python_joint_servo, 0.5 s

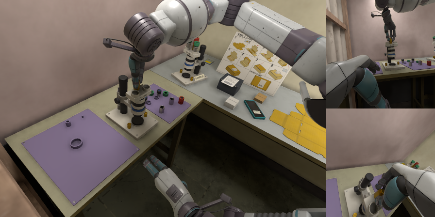R joints 128 40 -99 113 71 -111 137, 694 -176 234, 1 1 -100, 39 -92 -1, 19, tips 22 36 154, 34 75 155, 9 75 155. L joints 1 12 -12 141 28 -42 9, 458 18 31, 32 -60 -73, -89 9 -46, 119, tips 21 14 152, 30 -130 154, 6 -130 154. Torso joints 421. Base. Camera 402 366 636, 22 -72 -65, -91 -39 13
right.servo_j([2.240, 0.695, -1.733, 1.979, 1.233, -1.943, 2.387])
right.gripper.move(0.019)
right.move_thumb(0.022, 0.036, 0.154)
right.move_index(0.034, 0.075, 0.155)
right.move_middle(0.009, 0.075, 0.155)
left.servo_j([0.012, 0.212, -0.202, 2.461, 0.497, -0.738, 0.161])
left.gripper.move(0.119)
left.move_thumb(0.021, 0.014, 0.152)
left.move_index(0.030, -0.130, 0.154)
left.move_middle(0.006, -0.130, 0.154)
torso.move(0.421)
base.move(0.000, 0.000, 0.000)

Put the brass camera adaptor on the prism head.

right.servo_j([2.298, 0.901, -1.792, 2.151, 1.010, -1.459, 1.634])
right.gripper.move(0.031)
right.move_thumb(0.021, 0.033, 0.154)
right.move_index(0.034, 0.083, 0.155)
right.move_middle(0.009, 0.085, 0.154)
left.servo_j([0.013, 0.212, -0.202, 2.462, 0.497, -0.739, 0.162])
left.move_thumb(0.021, 0.013, 0.152)
